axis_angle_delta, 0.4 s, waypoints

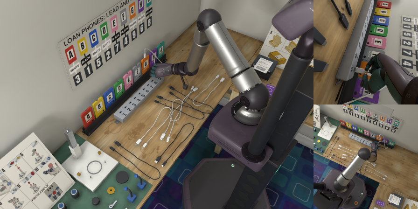R 646 -41 72, 83 -25 -50, 33 94 8, 3, tips 17 33 106, 19 58 108, 6 43 74, -10 40 66, -21 39 60. Base. Camera -175 811 1168, 45 -47 -76, -72 -69 0

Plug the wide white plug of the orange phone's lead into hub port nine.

position: -0.1 -0.4 -0.6; rotation: 0.92 -0.38 0.00 1.2; gripper: 0.0; thumb: 0.0 0.5 0.0; index: 0.0 -0.2 0.0; middle: 0.0 0.0 0.0; ring: 0.0 0.0 0.0; little: 0.0 0.0 -0.1
